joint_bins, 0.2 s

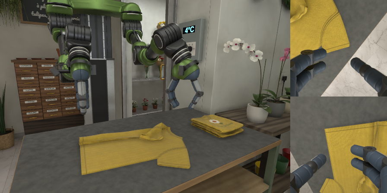R joints -8 39 82 -6 -82 -171, 728 -137 1011, 0 0 -100, -100 2 0, 38, tips 0 -28 145, 12 27 147, -12 27 146. L joints -7 56 50 -27 -76 -138, 809 186 1012, 0 0 -100, 81 59 0, 38, tips 0 28 145, 12 -27 146, -12 -27 146. Torso joints 615. Base. Camera 1301 -146 1166, -91 35 -22, 36 93 1

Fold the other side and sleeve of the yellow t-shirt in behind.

128 129 127 128 129 128 78 128 128 128 128 128 128 128 128 128 128 129 125 128 129 129 77 128 128 128 128 128 128 128 128 128 128 130 128 128
